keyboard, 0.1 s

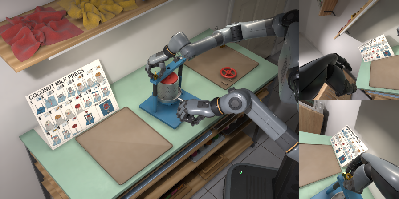R 27 1182 1362, -2 100 -8, -99 0 15, 22, tips 16 27 123, 25 65 124, 6 65 124, -14 43 57. L 133 1004 910, -33 94 7, 92 34 -20, 24, tips 17 -18 124, 26 -74 125, 6 -44 75, -13 -40 66. Base. Camera 2236, 0 70 71, 100 0 0

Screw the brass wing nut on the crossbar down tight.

R> z30 thumb 0 -6 0 index 1 6 0 middle 0 6 0 ring 0 1 2
